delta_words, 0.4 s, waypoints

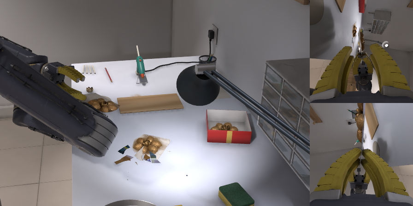R -266 692 1353, 60 16 78, -25 97 -1, 0. L -291 690 1439, 80 15 -58, 24 -97 8, 45. Camera 805, 0 47 88, 100 0 0

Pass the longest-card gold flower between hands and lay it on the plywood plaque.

R right 0 tipaway 0 L right 41 down 15 near 34 tipnear 2 tipleft 1 close 1
